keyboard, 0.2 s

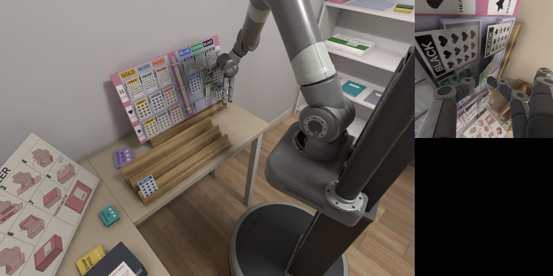R 5 623 1048, -57 82 8, 61 48 -62, 12, tips 0 -19 176, 30 114 166, 0 16 178, -30 116 164. Base. Camera 1558, -2 68 73, 100 3 0

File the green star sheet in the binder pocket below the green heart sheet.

> d1 s1 index 0 1 -1 ring 0 1 -1
